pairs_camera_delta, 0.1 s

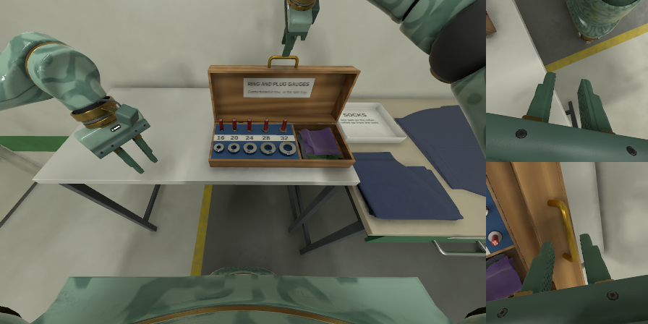R 127 -341 475, 0 14 99, 0 -99 14, 31. L -237 2 392, 21 69 70, -58 66 -48, 28. Base. Head 0 54. Camera 479, 0 -58 -81

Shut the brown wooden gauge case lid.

R: position x=+0 y=+0 z=+3 | L: position x=+0 y=+0 z=+0 | base forward=+0 left=+0 turn_left=+0.0 | head pan=+0.1 tilt=+0.0
